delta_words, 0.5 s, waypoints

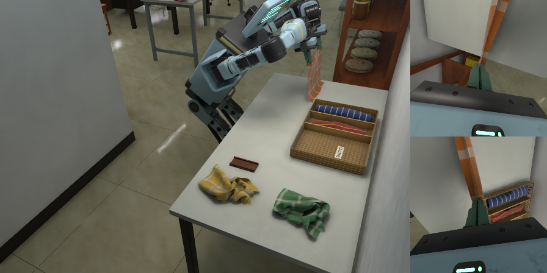R 510 798 1688, 28 95 -15, 84 -32 -44, 2. L 611 795 1865, 28 95 -15, -83 32 45, 2. Base. Camera 1825, -4 60 80, 100 7 0

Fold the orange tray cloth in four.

R left 16 up 41 away 9 tipnear 2 tipright 4 open 3 L left 17 up 41 away 9 tipnear 2 tipright 4 open 3 B500500500
